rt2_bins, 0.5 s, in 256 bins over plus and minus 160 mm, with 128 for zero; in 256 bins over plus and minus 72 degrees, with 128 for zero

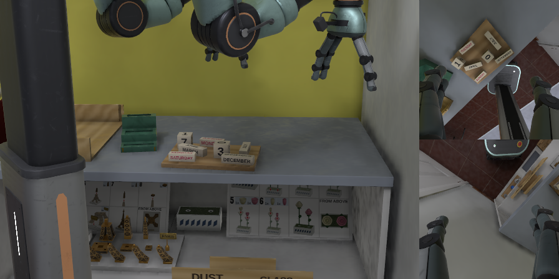R 482 -188 288, 0 0 -100, 0 100 0, 126, tips 0 -75 146, 12 74 147, -12 74 147. L 467 215 280, 0 0 -100, 0 -100 0, 126, tips 0 75 145, 12 -74 147, -12 -74 147. Base. Camera -417 -1046 519, 52 80 -29, 83 -55 -1

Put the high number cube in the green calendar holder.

0 128 128 128 128 128 128 0 128 128 128 128 128 128 128 128 128 128 128 128 128 128 128 0 128 128 128 128 128 128 128 128 128 125 148 102
